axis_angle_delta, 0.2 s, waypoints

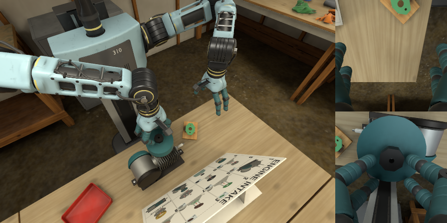R 426 3 231, 0 0 -100, 13 -99 0, 37, tips 19 -27 131, 19 27 131, -19 26 131, -19 -26 131. L 410 264 215, -1 0 -100, -100 1 1, 112, tips 19 66 131, 19 -66 131, -19 -66 131, -19 66 131. Base. Camera 706 -87 723, -54 28 -79, 54 84 -7

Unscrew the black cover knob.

right position: 0.0 0.0 0.0; rotation: -0.20 0.07 0.98 0.2; gripper: 3.2; thumb: 0.0 0.4 0.0; index: 0.0 -0.5 0.0; middle: 0.0 -0.4 0.0; ring: 0.0 0.4 0.0
left position: 0.0 0.0 0.0
base: 0.0 0.0 0.0
